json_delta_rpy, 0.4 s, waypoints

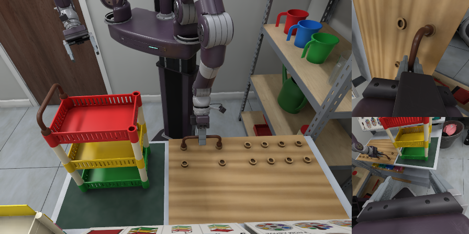R 281 -204 325, 41 70 -59, 82 -56 -10, 94. L 260 363 63, 40 26 -88, -74 -47 -48, 16. Base. Camera 813 590 803, -59 -38 -71, -52 86 -3

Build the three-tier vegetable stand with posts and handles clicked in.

{"right": {"position": {"x": 0.2, "y": 0.2, "z": 0.0}}, "left": {"position": {"x": 6.3, "y": -4.6, "z": 43.4}, "rotation": {"roll": -0.2, "pitch": 0.1, "yaw": -2.0}, "grip": 0.00}}
